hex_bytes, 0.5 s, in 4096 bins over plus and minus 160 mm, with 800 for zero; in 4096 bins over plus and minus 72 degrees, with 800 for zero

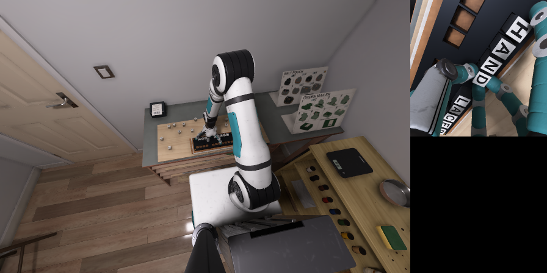R 32 871 493, 0 100 0, 21 0 98, 14, tips 0 -14 147, 89 -29 145, 9 14 147, -8 11 146, -89 -29 145. Base. Head -10 60. Camera 1747, 0 87 50, 100 0 0

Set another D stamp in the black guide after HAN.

7FD7F67B9800800800E038007968268008008008518738327C9837812800800800800800800800800
